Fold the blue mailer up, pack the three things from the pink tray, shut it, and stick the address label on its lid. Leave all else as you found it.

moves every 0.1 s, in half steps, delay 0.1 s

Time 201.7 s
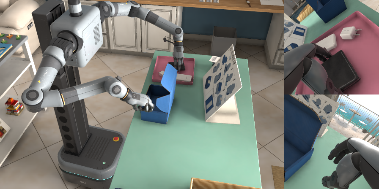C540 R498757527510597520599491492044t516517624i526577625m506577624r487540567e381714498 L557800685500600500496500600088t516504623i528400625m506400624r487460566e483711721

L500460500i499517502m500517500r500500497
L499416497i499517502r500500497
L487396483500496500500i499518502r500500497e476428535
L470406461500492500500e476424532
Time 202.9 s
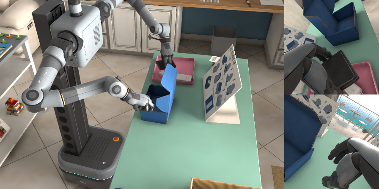C540 R498757527510597520599491492044t516517624i526577625m506577624r487540567e381714498 L534776653500600501471499596083t516500624i528401625m506401625r487458556e473687732

L433490407499478502500
L435490406500478500500
L445492405498474499500
L452494402498466499500
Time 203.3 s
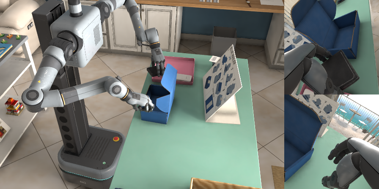C540 R498757527510597520599491492044t516517624i526577625m506577624r487540567e381714498 L519774633499600501457499590083t516500624i528401625m506401625r487458556e474696731

L462496402500460500500
L471500402500456500500
L478502402500454500500
L485502406500454500500
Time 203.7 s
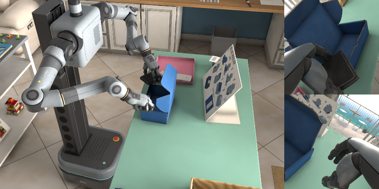C540 R498757527510597520599491492044t516517624i526577625m506577624r487540567e381714498 L510773612499600500433499574083t516500624i528401625m506401625r487458556e478723719

L502504419500454500500
L524506435501456498500
L547508449501456498500
L562508463500456500500
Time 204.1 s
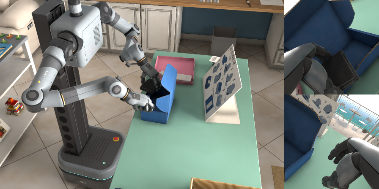C540 R498757527510597520599491492044t516517624i526577625m506577624r487540567e381714498 L511774594500600500412500547083t516500624i528401625m506401625r487458556e483741696

L546504479500472500500e514504455
L519500493
hold
hold
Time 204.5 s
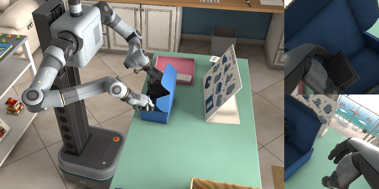C540 R498757527510597520599491492044t516517624i526577625m506577624r487540567e381714498 L520775589500600500404500527083t516500624i528401625m506401625r487458556e485743685

Lt504467499i499517502r500499500
hold
L507514500
L518544497
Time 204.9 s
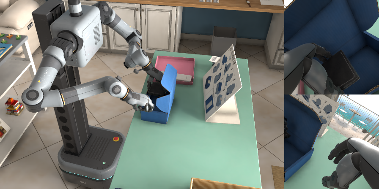C540 R498757527510597520599491492044t516517624i526577625m506577624r487540567e381714498 L520775589500600500404500528083t516500624i528401625m506401625r486457556e485743685

L523566497
L517570499
L508568498e490508501
L503564499498498499500e491508499
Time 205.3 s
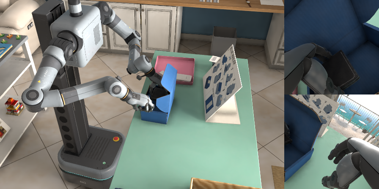C540 R498757527510597520599491492044t516517624i526577625m506577624r487540567e381714498 L523787589500600501404500528083t517501624i528401625m506401625r486457556e483745685

L502554501
L502542501
L500528500
hold
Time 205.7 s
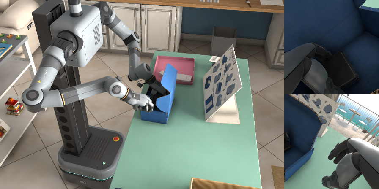C540 R498757527510597520599491492044t516517624i526577625m506577624r487540567e381714498 L524799588500600500404500527083t517501624i528401625m506401625r486457556e481746684

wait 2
L500502500t502473500i499514502m500513500
Lt500490501i500505501m500505500
L500500500t500501500i500499500m500499500
Li500499500m500499500
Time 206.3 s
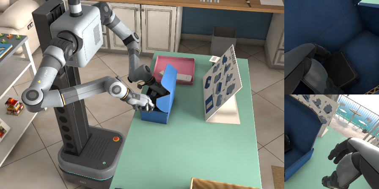C540 R498757527510597520599491492044t516517624i526577625m506577624r487540567e381714498 L524800588501600500404501527084t517502624i528401625m506401624r486457556e481747684

Lt501500500i500499500m500498500
Lt500500501i500501501m500498500
Lt500503500i500500501m500496501r500500501
Lt500504500i500498500m500496501r500501505
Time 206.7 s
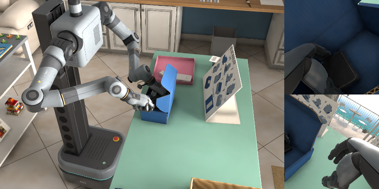C540 R498757527510597520599491492044t516517624i526577625m506577624r487540567e381714498 L524800588501600500404501527091t517506623i529398624m506399624r486457556e481747684

Lt501503499i500497499m500496500
Lm500496499r500501505
Lr500501505
Li500501500r500501504
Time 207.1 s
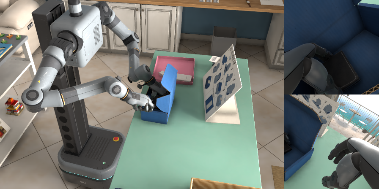C540 R498757527510597520599491492044t516517624i526577625m506577624r487540567e381714498 L524800588501600500404501527096t517510623i529395624m506395625r487458562e481747684

L500496500r500501503
L499470502
L499438502
L497418501i500501500m500502500r500500501e518484504
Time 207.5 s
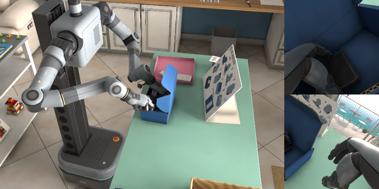C540 R498757527510597520599491492044t516517624i526577625m506577624r487540567e381714498 L524798588500600500404500527096t517510622i529396624m506394624r487460566e481746684

L494412501m500503500e522482502
L478418512502498501500e510488506
L459426524502492501500e498496511
L439452542502486501500e482508522
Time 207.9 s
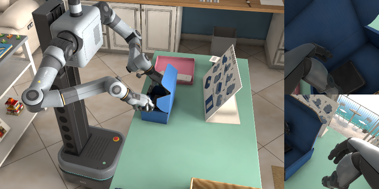C540 R498757527510597520599491492044t516517624i526577625m506577624r487540567e381714498 L522780589500600500404500526096t517510622i529397624m506396624r487460567e484743686

L427478558500480500500e466516533
L443496578500472500500e456512548
L474500592502468501500e457502558
L504504601502466501500e460494565
